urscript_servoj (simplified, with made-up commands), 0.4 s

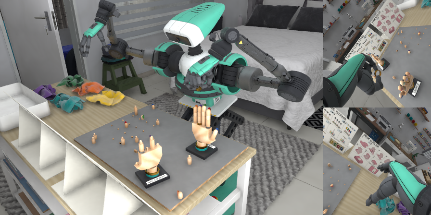R joints 118 63 -49 104 -96 112 -144, 461 -302 1193, 0 -1 -100, 100 0 0, 96, tips 15 -12 123, 21 106 124, 4 106 125, -13 107 122, -28 104 102. L joints 117 85 -58 121 110 -91 13, 398 278 1119, -1 -1 -100, -86 51 0, 9, tips 18 -29 107, 18 -61 109, 6 -45 64, -10 -42 58, -22 -41 53. Torso joints 163. Base. Camera 1127 875 1512, -60 -67 -44, -72 69 -6
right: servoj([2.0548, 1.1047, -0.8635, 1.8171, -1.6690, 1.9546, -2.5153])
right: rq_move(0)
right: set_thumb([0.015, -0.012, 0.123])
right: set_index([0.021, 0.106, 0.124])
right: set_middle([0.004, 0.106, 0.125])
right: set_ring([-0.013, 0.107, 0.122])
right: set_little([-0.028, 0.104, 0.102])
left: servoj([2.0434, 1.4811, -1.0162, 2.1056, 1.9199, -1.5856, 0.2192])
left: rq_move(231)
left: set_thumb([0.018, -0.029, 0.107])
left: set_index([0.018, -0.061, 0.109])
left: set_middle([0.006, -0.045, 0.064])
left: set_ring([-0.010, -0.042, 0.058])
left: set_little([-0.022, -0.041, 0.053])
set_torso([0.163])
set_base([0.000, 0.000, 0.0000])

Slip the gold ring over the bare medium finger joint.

left: servoj([2.0505, 1.2051, -1.0594, 1.9534, 1.6034, -1.6671, 0.5415])
left: rq_move(255)
left: set_thumb([0.017, -0.031, 0.105])
left: set_index([0.019, -0.056, 0.106])
left: set_little([-0.021, -0.041, 0.052])
